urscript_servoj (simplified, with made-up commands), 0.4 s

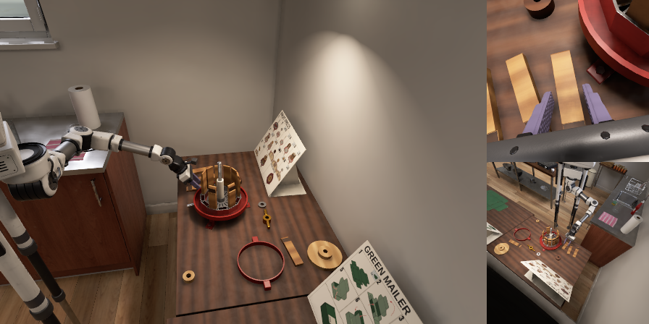R joints -63 84 108 97 106 38 -13, 843 65 807, 51 -27 -82, -47 -88 0, 44. Torso joints 670. Base. Camera 302 -956 1730, 52 64 -57, 79 -62 2
servoj([-1.0944, 1.4646, 1.8881, 1.6910, 1.8531, 0.6666, -0.2236])
rq_move(154)
set_torso([0.670])
set_base([0.000, 0.000, 0.0000])

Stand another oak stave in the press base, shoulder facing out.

servoj([-1.0923, 1.4574, 1.8933, 1.6843, 1.8588, 0.6612, -0.2218])
rq_move(246)
